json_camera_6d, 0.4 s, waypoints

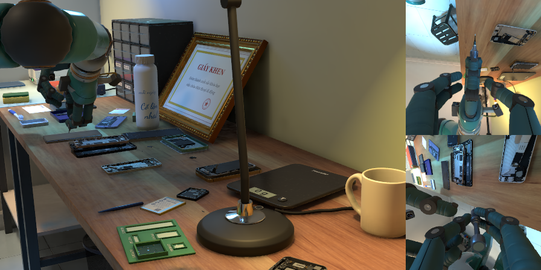R -285 -41 1228, -33 58 74, 41 80 -44, 4, tips 0 -11 145, 12 10 146, -12 11 146. L -289 -84 1224, 39 82 -41, 85 -14 51, 40, tips 0 29 146, 12 -28 146, -12 -28 147. Base. Camera 391, -2 -97 -25
{"right": {"position": [-0.285, -0.041, 1.228], "rotation": [0.851, -0.157, 0.502, 0.408, 0.800, -0.441], "gripper": 0.004, "thumb": [0.000, -0.011, 0.145], "index": [0.012, 0.010, 0.146], "middle": [-0.012, 0.011, 0.146]}, "left": {"position": [-0.289, -0.084, 1.224], "rotation": [-0.359, 0.549, 0.755, 0.849, -0.145, 0.509], "gripper": 0.040, "thumb": [0.000, 0.029, 0.146], "index": [0.012, -0.028, 0.146], "middle": [-0.012, -0.028, 0.147]}, "base": [0.000, 0.000, 0.000]}

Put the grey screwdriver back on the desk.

{"right": {"position": [-0.285, -0.041, 1.228], "rotation": [0.851, -0.151, 0.503, 0.402, 0.804, -0.439], "gripper": 0.000, "thumb": [0.000, 0.010, 0.134], "index": [0.012, -0.005, 0.139], "middle": [-0.012, -0.007, 0.138]}, "left": {"position": [-0.277, -0.060, 1.212], "rotation": [-0.359, 0.550, 0.754, 0.848, -0.146, 0.510], "gripper": 0.040, "thumb": [0.000, 0.029, 0.146], "index": [0.012, -0.028, 0.147], "middle": [-0.012, -0.028, 0.147]}, "base": [0.000, 0.000, 0.000]}
